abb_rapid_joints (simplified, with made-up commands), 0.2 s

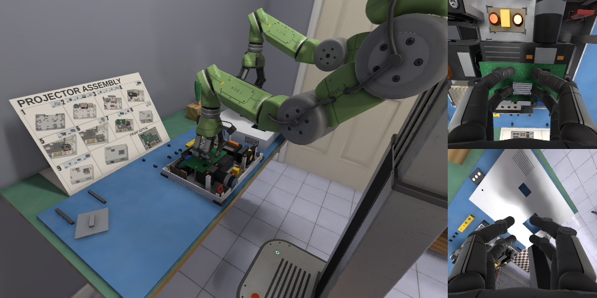R joints 9 -24 79 53 126 140 -112, 469 -260 214, 0 0 -100, -66 -76 0, 23, tips 18 -20 147, 18 20 146, -18 20 146, -18 -19 146. L joints -16 -23 52 66 38 -116 -35, 425 101 74, 1 0 -100, -1 100 0, 25, tips 18 20 146, 18 -20 147, -18 -22 147, -18 23 147. Torso joints 813. Base. Camera 55 627 506, 43 -73 -53, -84 -54 6
T_ROB_R: MoveAbsJ [9.2,-23.7,79.5,53.2,126.2,140.0,-112.1], v10, fine, tool0;
T_ROB_R: g_MoveTo 23.3;
T_ROB_R: Set_thumb [18.5,-19.7,146.7];
T_ROB_R: Set_index [18.4,19.6,146.5];
T_ROB_R: Set_middle [-18.4,19.7,146.2];
T_ROB_R: Set_ring [-18.4,-19.4,146.3];
T_ROB_L: MoveAbsJ [-15.9,-23.0,51.7,66.3,38.2,-115.8,-34.8], v10, fine, tool0;
T_ROB_L: g_MoveTo 24.5;
T_ROB_L: Set_thumb [18.5,20.3,146.5];
T_ROB_L: Set_index [18.4,-20.2,146.5];
T_ROB_L: Set_middle [-18.4,-22.2,146.8];
T_ROB_L: Set_ring [-18.4,22.5,146.9];
Set_torso [813.2];
Set_base [0.0,0.0,0.0];

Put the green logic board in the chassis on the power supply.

T_ROB_R: g_MoveTo 23.4;
T_ROB_R: Set_thumb [18.5,-19.2,146.8];
T_ROB_R: Set_index [18.4,19.7,146.4];
T_ROB_R: Set_middle [-18.4,19.5,146.2];
T_ROB_R: Set_ring [-18.4,-19.1,146.4];
T_ROB_L: g_MoveTo 32.7;
T_ROB_L: Set_thumb [18.5,26.3,146.5];
T_ROB_L: Set_index [18.4,-26.2,146.5];
T_ROB_L: Set_middle [-18.4,-9.1,140.9];
T_ROB_L: Set_ring [-18.4,8.4,140.9];
Set_base [-0.1,-0.1,0.0];
